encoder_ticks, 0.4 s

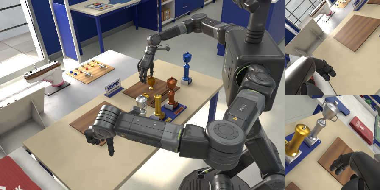R joints 83 63 -93 97 112 -51 -45, 464 -249 187, 1 2 -100, 38 92 3, 71, tips 15 3 124, 24 89 125, 7 89 125, -10 40 66, -21 39 59. L joints 101 67 -97 78 116 -64 -40, 518 397 296, 0 1 -100, -70 71 0, 65, tips 15 -7 124, 24 -87 126, 6 -87 125, -10 -40 66, -21 -39 59. Torso joints 386. Base. Camera 259 957 926, 16 -80 -58, -99 -16 -6
2992,2767,993,3149,3321,1470,1538,71,15,3,124,24,89,125,7,89,125,-10,40,66,-21,39,59,3196,2811,941,2936,3364,1325,1598,65,15,-7,124,24,-87,126,6,-87,125,-10,-40,66,-21,-39,59,386,0,0,2048

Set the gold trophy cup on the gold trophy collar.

2923,2804,1012,2962,3453,1376,1239,70,15,4,124,24,89,125,6,90,125,-10,40,66,-21,39,59,3199,2810,942,2935,3364,1321,1600,65,15,-7,124,24,-87,125,6,-87,125,-10,-40,65,-21,-39,59,384,0,0,2048
